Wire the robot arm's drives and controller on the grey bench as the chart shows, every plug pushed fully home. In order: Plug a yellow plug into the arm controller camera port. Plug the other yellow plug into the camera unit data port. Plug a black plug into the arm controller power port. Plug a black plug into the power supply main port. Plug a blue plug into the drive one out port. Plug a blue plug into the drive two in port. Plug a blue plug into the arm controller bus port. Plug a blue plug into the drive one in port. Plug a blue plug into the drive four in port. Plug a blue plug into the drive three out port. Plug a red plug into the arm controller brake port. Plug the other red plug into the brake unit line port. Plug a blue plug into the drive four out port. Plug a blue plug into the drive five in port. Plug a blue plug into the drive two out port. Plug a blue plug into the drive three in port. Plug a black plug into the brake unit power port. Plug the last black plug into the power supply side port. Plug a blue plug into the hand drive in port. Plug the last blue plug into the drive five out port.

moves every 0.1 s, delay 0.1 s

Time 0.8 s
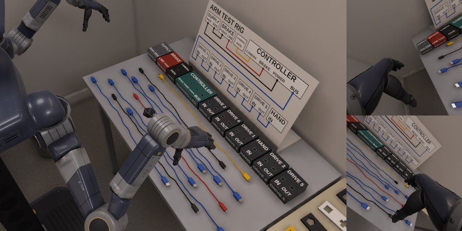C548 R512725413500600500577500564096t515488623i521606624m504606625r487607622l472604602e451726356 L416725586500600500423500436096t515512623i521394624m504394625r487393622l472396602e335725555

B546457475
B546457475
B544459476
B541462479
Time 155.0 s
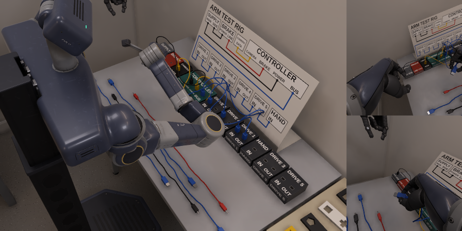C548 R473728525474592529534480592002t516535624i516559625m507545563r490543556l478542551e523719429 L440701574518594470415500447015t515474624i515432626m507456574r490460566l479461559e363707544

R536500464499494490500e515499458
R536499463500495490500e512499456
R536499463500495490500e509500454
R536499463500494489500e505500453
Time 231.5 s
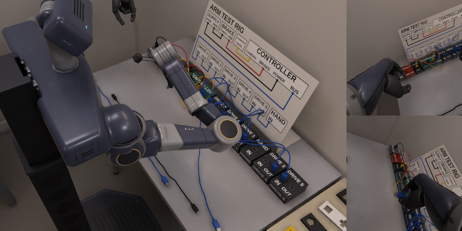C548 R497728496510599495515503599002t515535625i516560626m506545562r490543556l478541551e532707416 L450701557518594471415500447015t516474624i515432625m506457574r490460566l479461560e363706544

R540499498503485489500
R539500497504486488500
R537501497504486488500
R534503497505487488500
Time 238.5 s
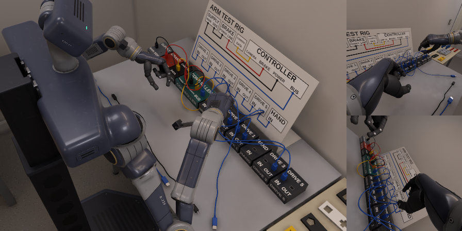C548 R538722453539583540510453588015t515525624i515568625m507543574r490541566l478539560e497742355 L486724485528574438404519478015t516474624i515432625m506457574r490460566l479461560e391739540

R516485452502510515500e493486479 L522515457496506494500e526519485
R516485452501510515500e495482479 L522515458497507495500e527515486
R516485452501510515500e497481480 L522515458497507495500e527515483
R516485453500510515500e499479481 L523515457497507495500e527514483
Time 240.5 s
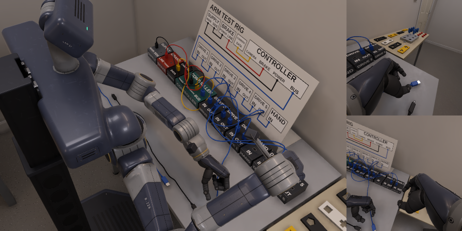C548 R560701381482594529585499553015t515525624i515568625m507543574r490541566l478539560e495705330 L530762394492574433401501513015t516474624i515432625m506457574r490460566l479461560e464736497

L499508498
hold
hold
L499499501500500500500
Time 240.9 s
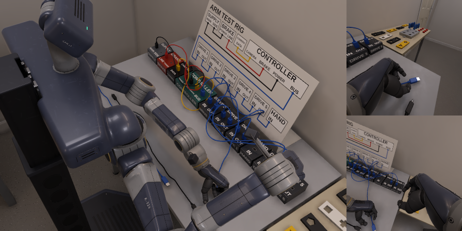C548 R560701382483594529585499553015t515525624i515568625m507543574r490541566l478539560e495705330 L530769391491574434401499512015t516474624i515432625m506457574r490460566l479461560e464737494

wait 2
R497499501
R496499501
R497499501
hold
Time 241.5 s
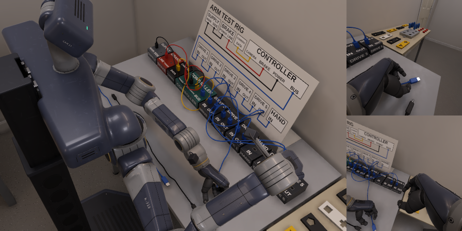C548 R560701382483594529585499553015t515525624i515568625m507543574r490541566l478539560e495705330 L530769391491574434401499512015t516474624i515432625m506457574r490460566l479461560e464737494

hold
L499503489
L499507479t500494499i501506499l500500499
L499509480t499500500i500501500l500501500
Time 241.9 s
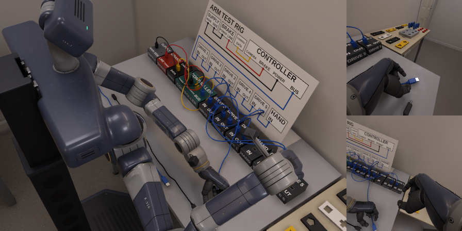C548 R560701382483594529585499553015t515525624i515568625m507543574r490541566l478539560e495705330 L530770388491574433401499512014t516474624i515432625m506457574r490460566l479461560e464737493

L499510487t500494499i501506499m500500499r500500499l500500499
L499510494t499500501i499500501m500500501r500500501l500500501
L499509499t500498501i500502501r500500501
L499505501t500498501i500502501
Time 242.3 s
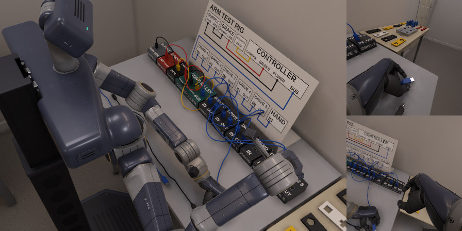C548 R560701382483594529585499553015t515525624i515568625m507543574r490541566l478539560e495705330 L530774383491574434401499512009t515470624i515436625m507457574r490460566l479461560e465737487

Lt500495500i500505500
Lt500495500i500506500
Lt500497500i501506500
Lt501490496i502511496m500500498r500500499l500500499
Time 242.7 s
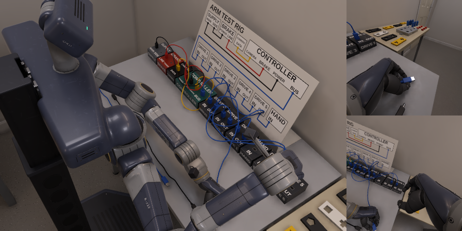C548 R560701382483594529585499553015t515525624i515568625m507543574r490541566l478539560e495705330 L530775383491574433401499512004t515467625i515439626m507457575r490460566l479461560e464737486

Lt502478492i504521491m500500497r500500497l500500497
Lt503469486i505528485m500500497l501500497
Lt503471487i504527486m500500497r500500497
Lt505470487i504528487m500500497r500500497l501499497
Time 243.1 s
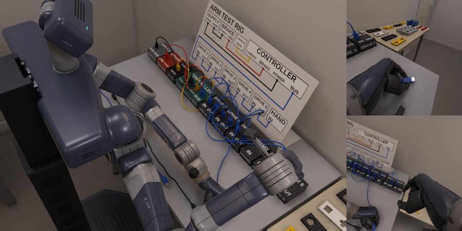C548 R560701382483594529585499553015t515525624i515568625m507543574r490541566l478539560e495705330 L530775383491574434401499512002t514466624i517441625m507457572r490460564l479461557e464737486

Lm500500497r500500497
Lm500500497r500500497l500500498
Li506528486m500500497r500500497l500500498
L498492500
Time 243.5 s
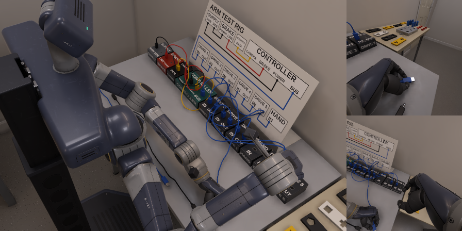C548 R560701382483594529585499553015t515525624i515568625m507543574r490541566l478539560e495705330 L530775383491574434401499512002t514465624i516441626m507457568r491460560l479460554e464737486

L498480500m500500497r500499498l500499498
L499469501501502499500e510487504
L498462502504506499500e516479505
L498458503507510498500m500499498r499499499l500499499e518474503
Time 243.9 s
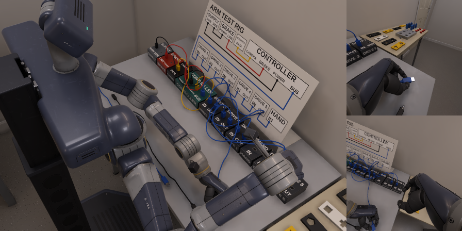C548 R560701382483594529585499553015t515525624i515568625m507543574r490541566l478539560e495705330 L530766383490575435401499514002t514466624i516441625m507456565r491459558l479459552e466735488

L497456502508513497500e518470501
L498457502508515496500e517468499
L499459504509516495500t506471487r500499499
L501462506509515494500
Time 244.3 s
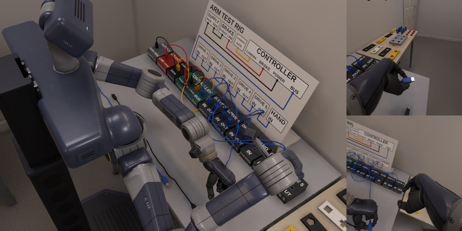C548 R560701382483594529585499553015t515525624i515568625m507543574r490541566l478539560e495705330 L529747385482583448406501534002t514466624i516441625m507455563r490459557l478458552e474722489

L505467509508514493500
L508473512508514492500
L512478516508513491500
L516484520508511490500
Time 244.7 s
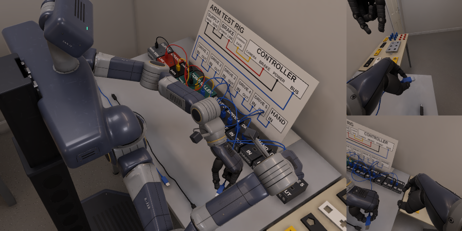C548 R560701382483594529585499553015t515525624i515568625m507543574r490541566l478539560e495705330 L533734390483591463416506554002t516466624i516441625m507455563r490458556l478458551e478711488

L520489523509510489500
L522493525509509487500
L524496528509508486500e503488507
L526499529510507486500
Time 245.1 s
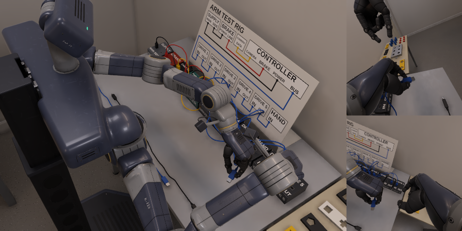C548 R560701382483594529585499553015t515525624i515568625m507543574r490541566l478539560e495705330 L543730401495597478427512567002t516466624i516441625m507455563r490458556l478458551e480706489

L526498529510506486500
L525499529510505486500
L525499528510504485500
L525499528510503485500
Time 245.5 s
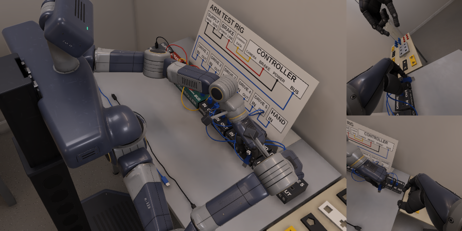C548 R560701382483594529585499553015t515525624i515568625m507543574r490541566l478539560e495705330 L556730414515599493436515576002t516466624i516441625m507455563r490458556l478458551e480702493

L524500528510502485500
L521504524511501485500e499498508
L518509521511501486500e500499506
L516513518511501486500
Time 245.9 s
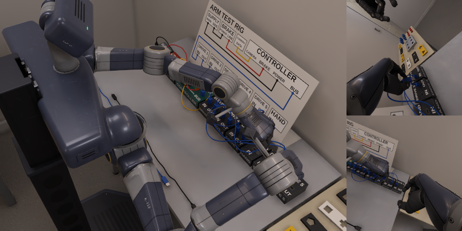C548 R560701382483594529585499553015t515525624i515568625m507543574r490541566l478539560e495705330 L568731426537593508442516580002t516466624i516441625m507455563r490458556l478458551e480702497

L513518516512500486500
L510523512512499486500
L505530507512499486500
L502535502511500487500
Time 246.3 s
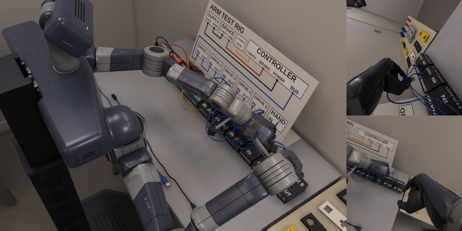C548 R560701382483594529585499553015t515525624i515568625m507543574r490541566l478539560e495705330 L575740433555580524445513583002t516466624i516441625m507455563r490458556l478458551e479705499

L501538501511500488500
L501535502508499491500e497517491
L504527504
L504517504501500499500
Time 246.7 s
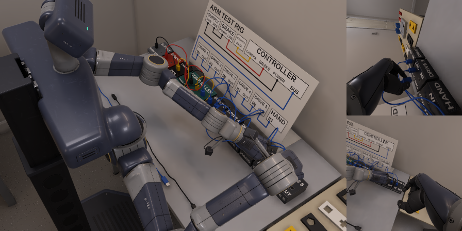C548 R560701382483594529585499553015t515525624i515568625m507543574r490541566l478539560e495705330 L576756434566567534446510584002t516466624i516441625m507455563r490458556l478458551e477713497

L501507502t503471487r500499499
L499500501
hold
hold
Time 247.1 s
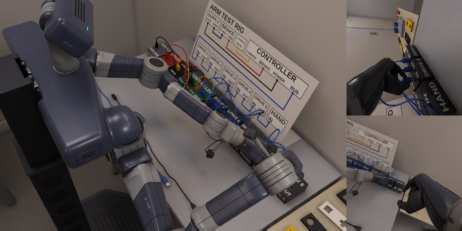C548 R560701382483594529585499553015t515525624i515568625m507543574r490541566l478539560e495705330 L578759435566567534447510584002t515466624i516441625m507455563r490457556l478458551e477715495

hold
hold
L499498501
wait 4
L499500501
L499501501
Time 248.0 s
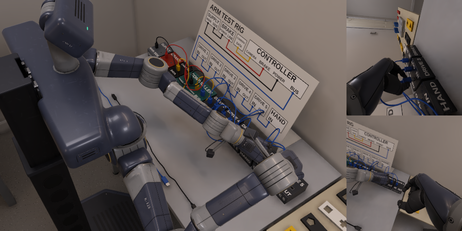C548 R560701382483594529585499553015t515525624i515568625m507543574r490541566l478539560e495705330 L578759435566567534447510584002t515466624i516441625m507455563r490457556l478458551e477715496

L498503500
L498504501501500500500
L498504501
L498504501
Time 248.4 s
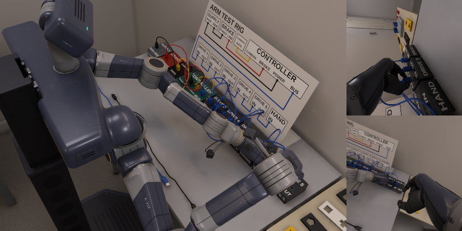C548 R560701382483594529585499553015t515525624i515568625m507543574r490541566l478539560e495705330 L578760435566567535447509584002t515465624i516441625m507455563r490457556l478458551e477715495

hold
hold
L499502502499500500500t505467484i507532483
L499503502t506464482i508535481
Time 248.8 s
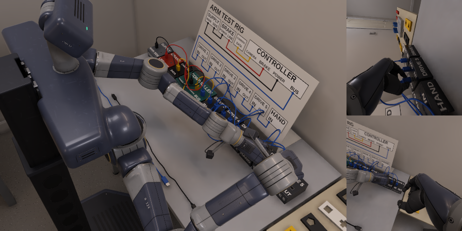C548 R560701382483594529585499553015t515525624i515568625m507543574r490541566l478539560e495705330 L578760435566566535447509584002t515465624i516441625m507455563r490457556l478458551e476716495

L498505502498501499500t506463481i508536480
L498508503497501497500
L498510504496500497500
L498512504496500498500
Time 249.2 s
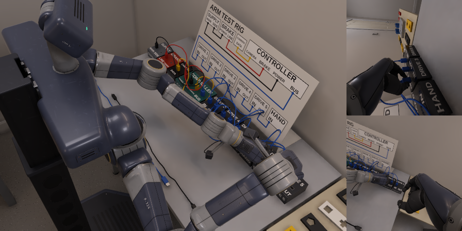C548 R560701382483594529585499553015t515525624i515568625m507543574r490541566l478539560e495705330 L577762435569565531448514584002t514464624i516441625m507455563r490457556l478458551e475718497

L499514505497500498500
L499516506498500498500
L499515506
Lt510467483i508539478
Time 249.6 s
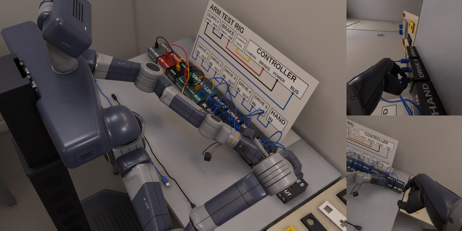C548 R559701382483594529585499553015t515525624i515568625m507543574r490541566l478539560e495705330 L577763435572563527450521584000t509461622i515438626m507455563r490457556l478458551e473723498

L500512505500499502500
hold
hold
L502504501507499505500t508476489i506531486
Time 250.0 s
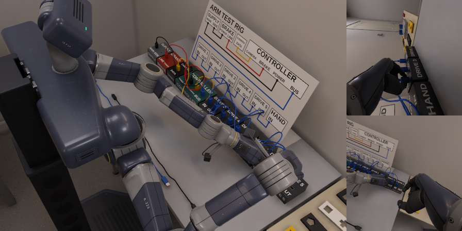C548 R560701382483594529585499553015t515525624i515568625m507543574r490541566l478539560e495705330 L577764436572564527450521584000t509460622i515438626m507455563r490457556l478458551e473724498

L503499498513499509500t503491497i502511497
L502499498510500507500t499500500i500499500
L501500500t499500499i500497500
Lt499500499i500496500
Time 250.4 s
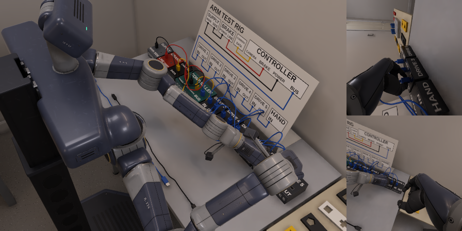C548 R560701382483594529585499553015t515525624i515568625m507543574r490541566l478539560e495705330 L577764435566566536448506585003t509464623i515437626m507455563r490457556l478458551e476716494

Lt500502499i500495500
Lt503508501i500495500m500499504r500502504l500501502
Lt505510502i499497500m500502507r500501504l500502505
Lt505507502i500500499m500502508r500502507l500501503
